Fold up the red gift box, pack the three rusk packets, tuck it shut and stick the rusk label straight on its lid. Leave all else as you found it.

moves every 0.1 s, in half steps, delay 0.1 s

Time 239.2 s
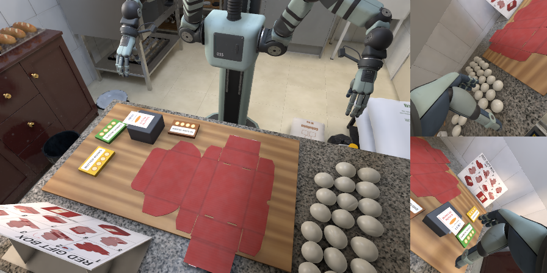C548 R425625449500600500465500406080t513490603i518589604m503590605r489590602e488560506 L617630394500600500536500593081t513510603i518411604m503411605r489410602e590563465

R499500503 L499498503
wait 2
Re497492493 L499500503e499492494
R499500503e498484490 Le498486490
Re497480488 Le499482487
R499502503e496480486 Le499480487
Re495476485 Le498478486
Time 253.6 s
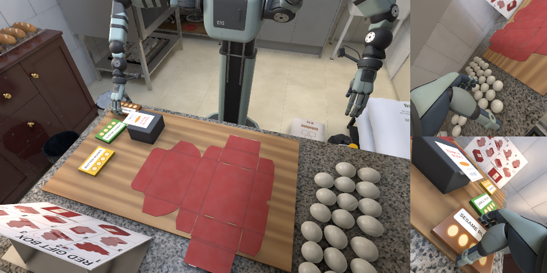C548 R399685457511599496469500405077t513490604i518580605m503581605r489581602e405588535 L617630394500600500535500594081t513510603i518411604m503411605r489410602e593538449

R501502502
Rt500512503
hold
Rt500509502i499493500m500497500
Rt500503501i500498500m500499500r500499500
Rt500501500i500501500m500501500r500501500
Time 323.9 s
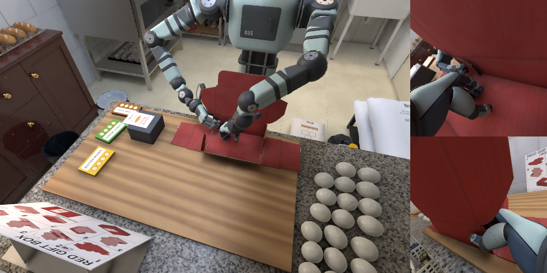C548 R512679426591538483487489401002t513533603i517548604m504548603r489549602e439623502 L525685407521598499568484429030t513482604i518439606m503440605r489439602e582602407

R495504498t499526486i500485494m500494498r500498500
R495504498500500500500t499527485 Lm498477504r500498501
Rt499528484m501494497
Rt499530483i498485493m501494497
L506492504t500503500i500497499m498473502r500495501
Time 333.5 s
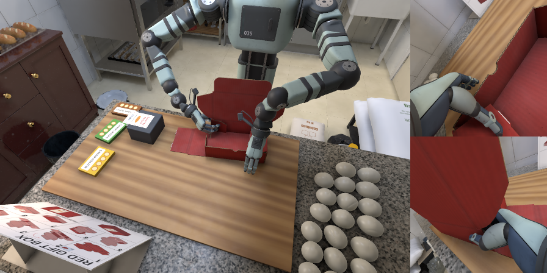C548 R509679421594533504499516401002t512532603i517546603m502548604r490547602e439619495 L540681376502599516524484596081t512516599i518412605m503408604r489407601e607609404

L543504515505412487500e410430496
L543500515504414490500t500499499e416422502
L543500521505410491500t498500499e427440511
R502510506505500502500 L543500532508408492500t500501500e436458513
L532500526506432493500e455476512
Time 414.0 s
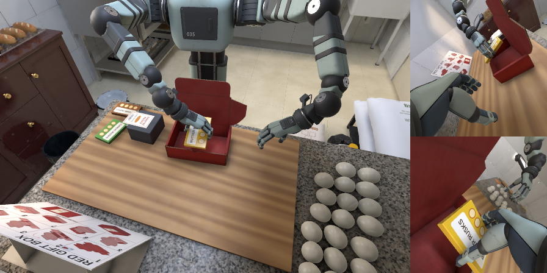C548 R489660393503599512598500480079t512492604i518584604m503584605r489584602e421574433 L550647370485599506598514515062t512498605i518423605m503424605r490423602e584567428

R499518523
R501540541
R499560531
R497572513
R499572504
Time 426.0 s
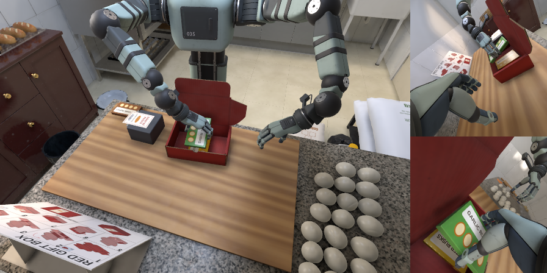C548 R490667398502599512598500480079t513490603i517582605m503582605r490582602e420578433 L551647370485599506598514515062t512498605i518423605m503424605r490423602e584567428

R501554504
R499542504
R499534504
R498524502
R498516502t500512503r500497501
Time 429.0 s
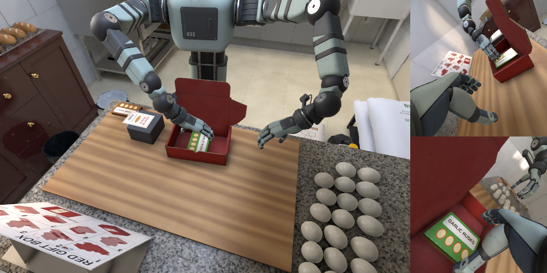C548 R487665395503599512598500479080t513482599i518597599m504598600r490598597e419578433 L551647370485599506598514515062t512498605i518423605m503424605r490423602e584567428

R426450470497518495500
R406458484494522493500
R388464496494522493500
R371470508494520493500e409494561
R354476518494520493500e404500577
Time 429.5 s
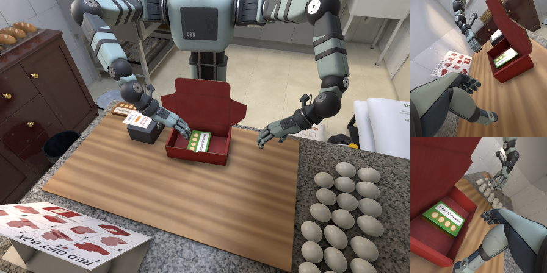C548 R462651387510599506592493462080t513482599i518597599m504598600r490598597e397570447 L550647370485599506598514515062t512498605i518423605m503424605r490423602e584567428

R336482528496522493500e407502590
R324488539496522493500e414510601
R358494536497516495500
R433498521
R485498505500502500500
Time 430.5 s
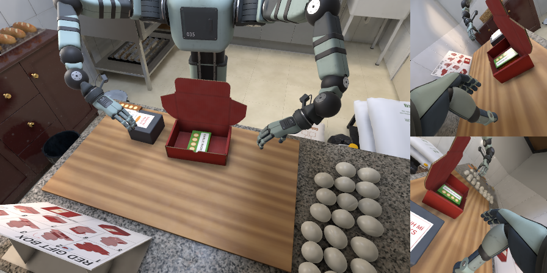C548 R422648395517599499583485447080t513482599i518597599m504598600r490598597e379571469 L550647370485599506598514515062t512498605i518423605m503424605r490423602e585567428

B483540486
B482542486
B485536488
B491523492
hold
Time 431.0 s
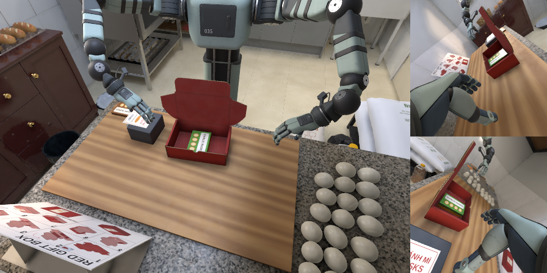C548 R439647405516599498581486443080t513482599i518597599m504598600r490598597e397571479 L566647373484599506598515511062t512498605i518423605m503424605r490423602e601567429

hold
hold
hold
hold
R509494504
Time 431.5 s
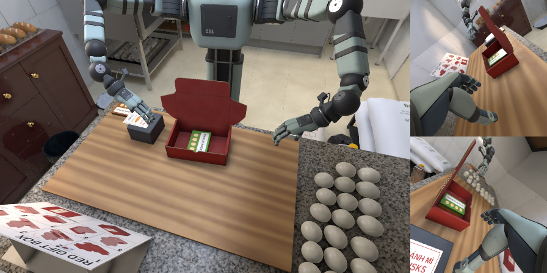C548 R438648405517599498581485443080t513482599i518597599m504598600r490598597e399571480 L564647373485599507599514510062t512498605i518423605m503424605r490423602e602567429

hold
hold
hold
hold
R472500541502524501500
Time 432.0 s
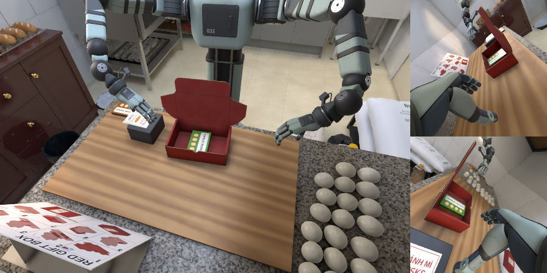C548 R439648405517599498581485443080t513482599i518597599m504598600r490598597e399571480 L565647373485599507598514510062t512498605i518423605m503424605r490423602e602567429

R445502578506550500500
R433508594506558500500
R432514592506558500500
R437520586508558500500
R440524583508556500500
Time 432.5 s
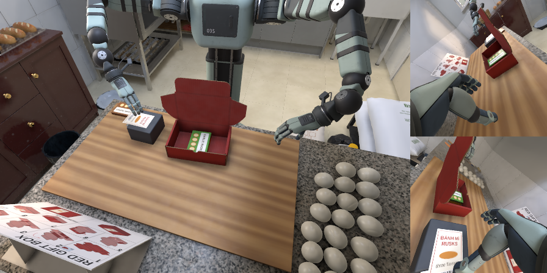C548 R426650422516599496552489415080t513482599i518597599m504598600r490598597e390579507 L565647373485599506598514510062t512498605i518423605m503424605r490423602e602567429

R442526583509556502500e525636611
R443532585509556502500
R441544585509554502500
R440558583509552502500
R441572579509552502500
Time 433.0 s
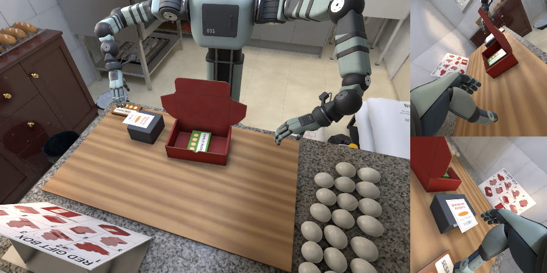C548 R411658444514599495502495400080t513482599i518597599m504598600r490598597e398612537 L565647373485599507598514510062t512498605i518423605m503424605r490423602e602567429

R448578573507550502500
R467550546504530501500
R488516518502510501500
R499500502
hold
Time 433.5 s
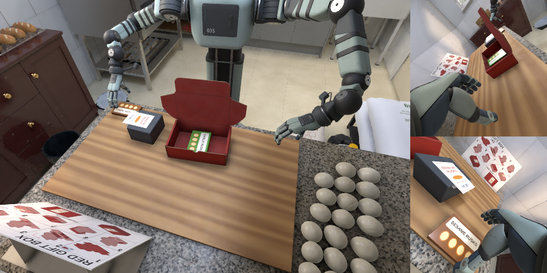C548 R400673459512599496469500405080t513482599i518597599m504598600r490598597e410621551 L565647373485599506598514510062t512498605i518423605m503424605r490423602e602567429

R501502502t500500501i500501500m500499501r500498501
R498524507500504500500t500503502i500497502m500496502r500497502e511516501
R496546509500508500500t500503501i500500501m500499500e520528505
R497550505500506500500t500501500m500499500r500499500e519526503
R499546502500504500500i500501500r500499500
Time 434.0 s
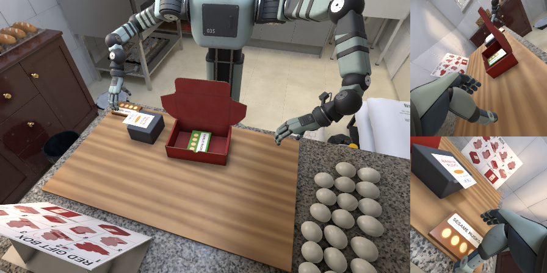C548 R400678459512599496466500406080t513484600i518596600m504596602r490596599e412624551 L565647373485599506598514510062t512498605i518423605m503424605r490423602e602567429

R501538502t500502501i500497501m500499501e504506501
R501532502t500499500m500500501e496496501
R501518502t500500501i500497501m500501500e494492500
Rt500504501i500496502m500499500e498496501
Rt500501500i500501500m500499500
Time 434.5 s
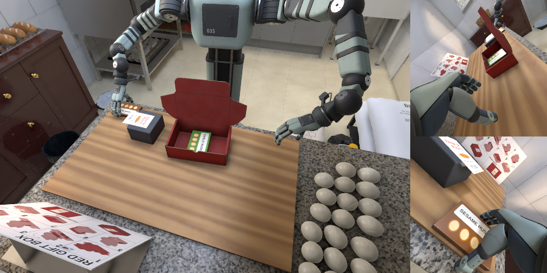C548 R399688460511599496465500406080t513484600i517594601m504596602r490595599e413625551 L565647373485599507598514510062t512498605i518423605m503424605r490423602e602567429

R501500502i500501500m500498501
Rt500499500i500500501m500499501
Rt500504503i500495503m500496503r500497502
Rt500507504i500492504m500493503r500493503
Rt500510504i500489503m500490503r500490503
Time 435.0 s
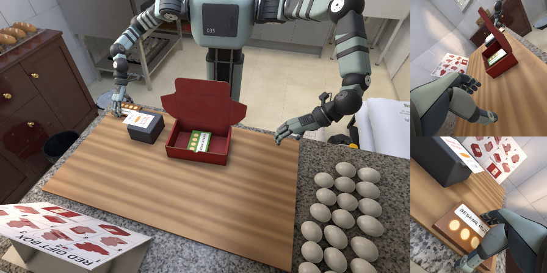C548 R399688460511599496465500406080t513486601i517593603m504594603r490594599e413625551 L565647373485599507598514510062t512498605i518423605m503424605r490423602e602567429

Rt500512502i500499500m500488501r500490502
Rt500501500i500503499m500489500r500490501
Rt500499500m500489500r500495500
Rt500501501i500497501m500501501r500499500
Rt499509503i500494502m500502501r500499500
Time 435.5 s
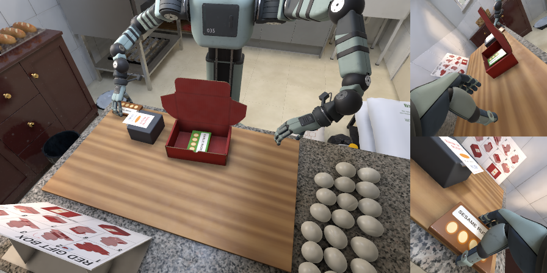C548 R399688459511599496465500406080t513490603i517588604m504583605r490583602e413625551 L565647373485599507598514510062t512498605i518423605m503424605r490423602e602567429

Rt500516504i500492503m500502501
Rt499514503
Rt500513503i500494501m500497500
Rr500497501
Rt499511502
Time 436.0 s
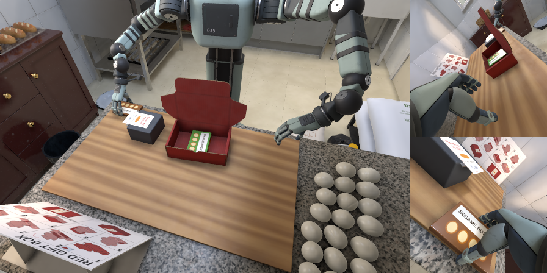C548 R399688460511599496465500406080t513492604i518585605m504584605r490585602e413625552 L565647373485599507598514510062t512498605i518423605m503424605r490423602e602567428

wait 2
R501500502
R501498502
R501492502
R501476502
R502454499
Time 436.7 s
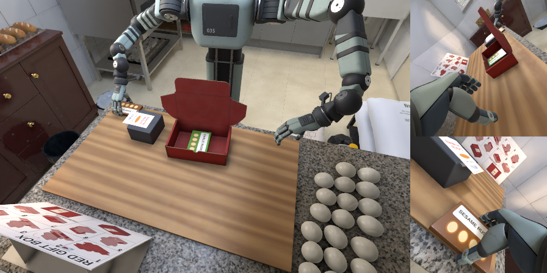C548 R399687460511599496465500406079t513492604i517584605m504584605r490585602e413624552 L565647373485599507598514510062t512498605i518423605m503424605r490423602e602567429

R502424499
R502406501e476464496
R504412499500492500500
R504432491500484500500
R511460464500470500500
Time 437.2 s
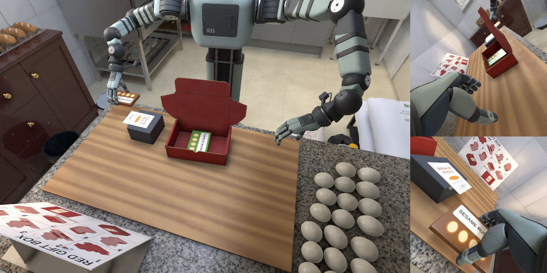C548 R400667459511599496468500405079t513492604i517584605m504584605r490585602e407615550 L565647373485599507598514510062t512498605i518423605m503424605r490423602e602567429

R523482433500458500500
R534494407500456500500
R540496391500458500500
R545494392500464500500
R543494401500468500500
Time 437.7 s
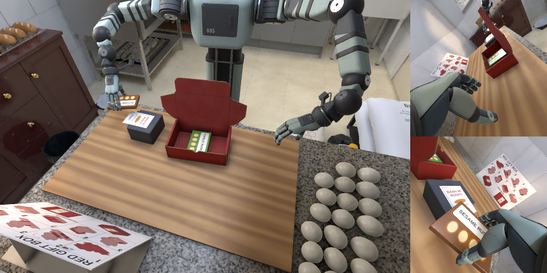C548 R406663440512599501501500400079t513492604i517584605m504584605r490585602e393602530 L565647373485599507599514510062t512498605i518423605m503424605r490423602e602567429

R546496406498470499500e497390355
R558496395498466499500t498511502r501498500e520424343
R576498377498458499500
R593498379498454499500
R601496399499454498500
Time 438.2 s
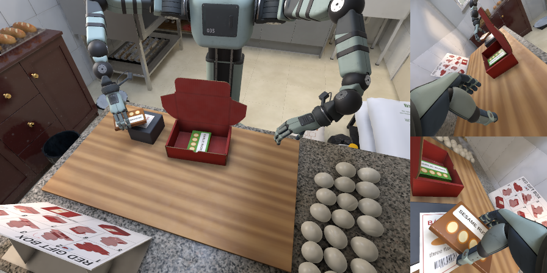C548 R420662410511599505534501406079t512493604i518584605m504584605r490585602e394576489 L565647373485599506599514510062t512498605i518423605m503424605r490423602e602567429

R602494428499452498500
R604494454498452501500t500510502r500496501
R608494472498450501500
R613492481498450499500
R618494492498450499500
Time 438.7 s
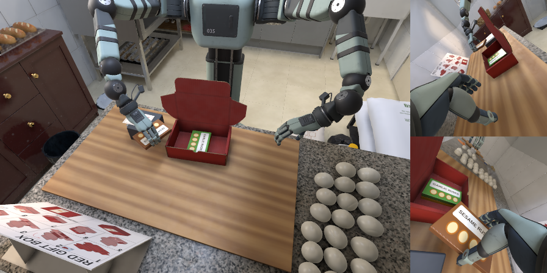C548 R451661391508599510576500435079t512492604i518584605m504584605r490585602e415574457 L565647373485599506598514510062t512498605i518423605m503424605r490423602e602567429

R627494500500448500500
R632494513500448500500e579506447
R639492523500450500500e579506455
R602496523500464500500
R545498512
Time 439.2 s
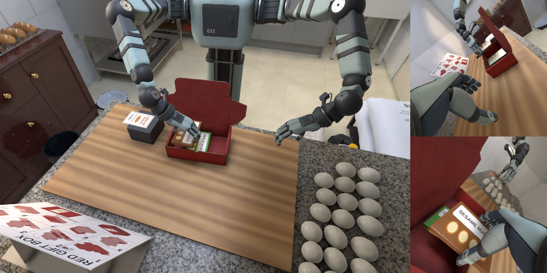C548 R486660393503599512597500476079t512492604i518584605m504584605r490585602e435574445 L566647373485599507598514510062t512498605i518423605m503424605r490423602e602567429

R505498505
R495498504499500498500
hold
hold
Rt501510502i499495501r500497501
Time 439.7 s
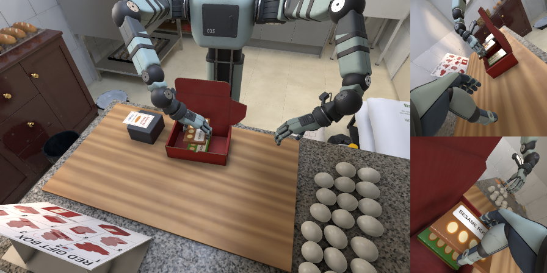C548 R488660393503599512598500480079t512492604i518584605m504584605r490585602e435574445 L565647373485599507598514510062t512498605i518423605m503424605r490423602e602567429

R500502506
R502522522
R501544535r500498500
R501566527500498500500
R499578513
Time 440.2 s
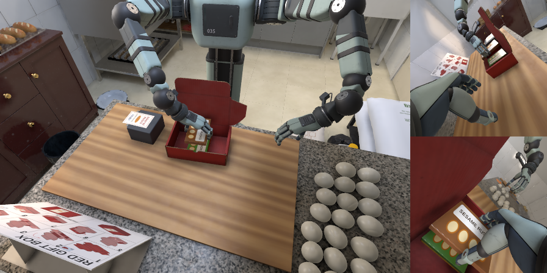C548 R489667398503599512598500480079t513492604i517584605m504584605r490584602e434579444 L566647373485599507598514510062t512498605i518423605m503424605r490423602e602567429

R500566506
R502542506t499510502
R500518506
hold
R497500503
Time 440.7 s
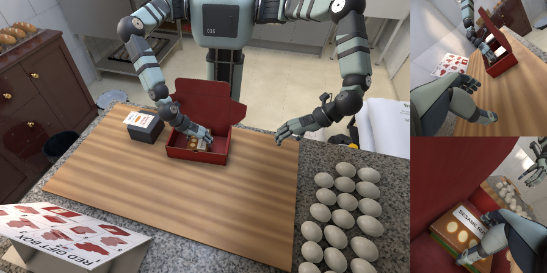C548 R489679399503599512598500481079t513493604i517584605m503584605r490585602e436586443 L566647373485599507598514510062t512498605i518423605m503424605r490423602e602567429

hold
Rt499507502i500497501
Rt500502500i500499500m500499500r500499500
Rt501500500i500501500m500501500r500501500
Rt500501500
Rt500499500i500501500m500501500r500502500
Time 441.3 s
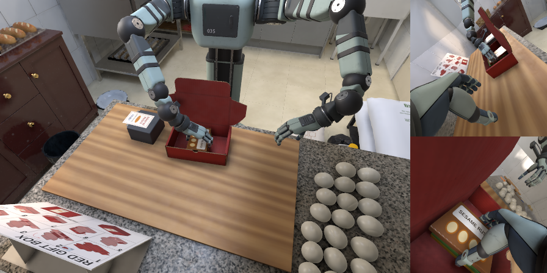C548 R489679399502599512598500481080t513491604i517586605m503585605r490586602e436586443 L566647373485599507598514510062t512498605i518423605m503424605r490423602e602567429

Rm500501500
Rt500497499i500502499m500504500r500504500
Rt500495497i500506497m500507498r500507499
Rt499491495i500511494m500510496r500509496
Rm500509496r500508496
Rt500496497i501506497
Rt502499499
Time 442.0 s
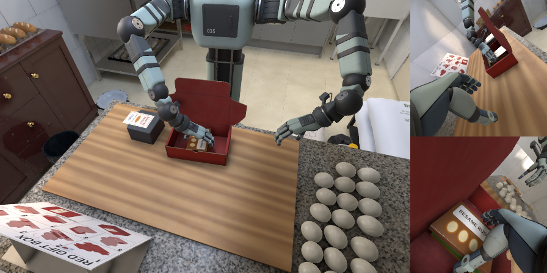C548 R489679399502599512598500481080t512481599i517597600m503596601r489596599e436586443 L566647373485599507598514510062t512498605i518423605m503424605r490423602e602567429

hold
hold
Ri500499500
Rt498500500
R499494502
R499478502 L497498505501496498500
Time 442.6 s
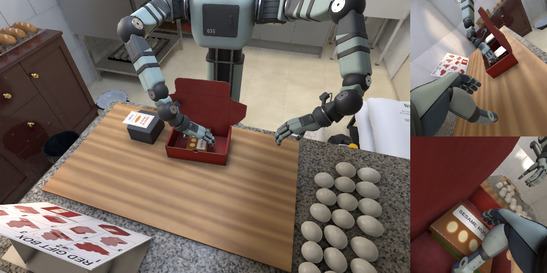C548 R489679399502599512598500481080t514482599i518597599m503598601r489598598e436586443 L566647373485599507598514510062t512498605i518423605m503424605r490423602e602567429

R497460497 L493498510503492495500
R489436484 L477496529507484490500
R478420473500502500500 L460494551510476485500
R462422469500504500500 L444494576509474481500
R444434476501506498500 L429494597509474481500
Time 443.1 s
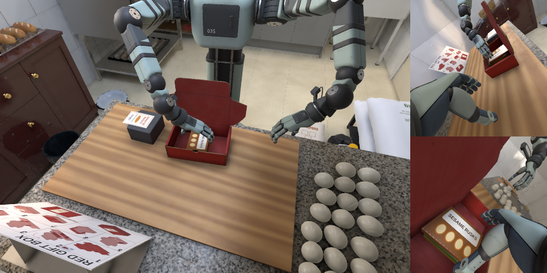C548 R487667395502599512598500480080t512482599i518597599m503598601r489598598e435578444 L561647378491599510597507522062t512498605i518423605m503424605r490423602e598558431

R413448501505510495500 L418496614512474482500
R386460522507516494500e427484545 L415496619512476484500
R368468535507516494500e419488558 L435496593507484488500
R368472541505518495500 L462498558504492493500
R393476540506522498500 L485500527
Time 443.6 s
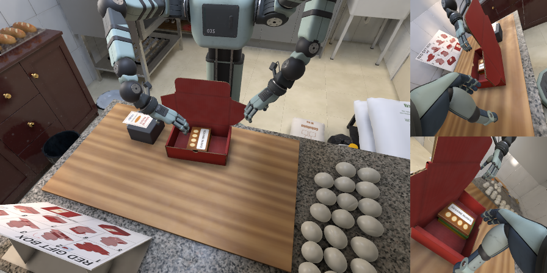C548 R458653397509598516595496468080t512482599i518597599m503598601r489598598e416570458 L541646407504598518590488543062t512498605i518423605m503424605r490423602e583538440

R426478541507530504500
R457480562508540512500
R480482586507546517500 L502498501
R500484612507550519500
R513488615507546517500e458486597
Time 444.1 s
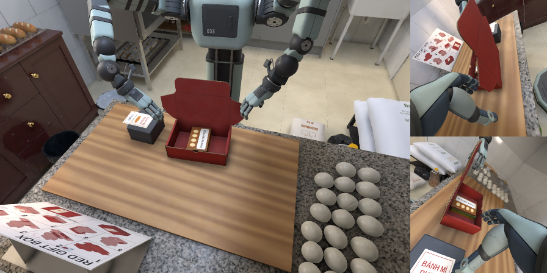C548 R444648412508598518580504441080t512482599i518597599m503598601r489598598e405563475 L540647408504598520589488543062t512498605i518423605m503424605r490423602e582537440

R514494571503526512500
R506498521
hold
hold
hold
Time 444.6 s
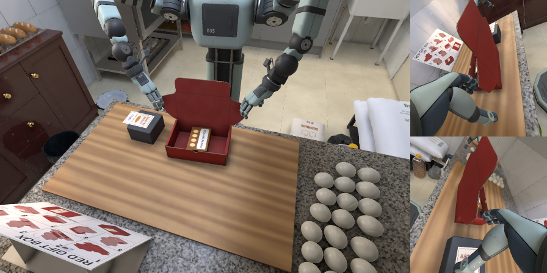C548 R446647427504598519565512425080t512482599i518597599m503598601r489598598e399561489 L540646409504598520589488543062t512498605i518423605m503424605r490423602e582538439

R502498506
R502498508
L501498504500498500500
hold
hold
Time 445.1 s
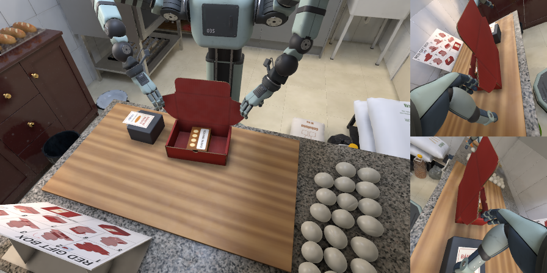C548 R446647427504598520565512425080t512482599i518597599m503598601r489598598e399561489 L540646409504598520589488544062t512498605i518423605m503424605r490423602e582537440

hold
R509498502i500502499m500499500r500499500 L495498504500502500500
R543498496499496498500t500503502i500498501m500496502r500496502 L461498511499506502500
R578498489499490498500t500507504i500494504m500492504r500492504 L428500518499512502500
R582500488498488499500t500510505i500491506m500490504r500490504 L430500517499518502500
